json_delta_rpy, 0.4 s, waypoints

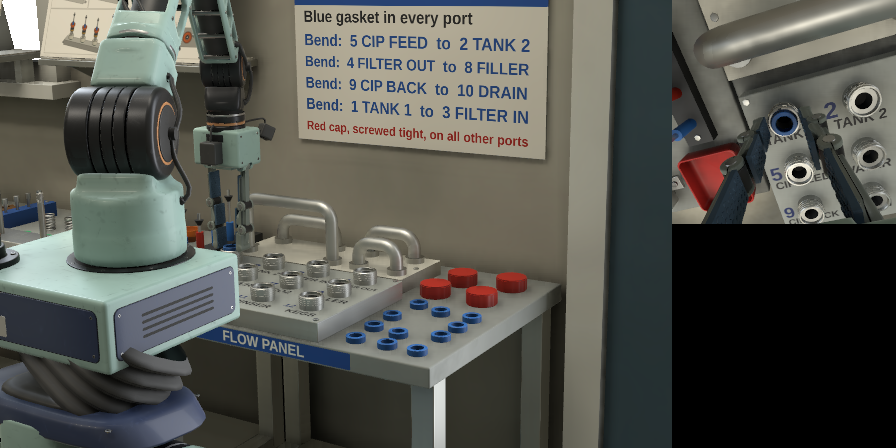R 512 246 72, 0 0 -100, 0 -100 0, 36. Base. Camera -889 -911 527, 81 54 -24, 55 -83 -2

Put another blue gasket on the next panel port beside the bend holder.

{"arm": {"position": {"x": -7.1, "y": -30.3, "z": 21.0}, "grip": 0.28}}
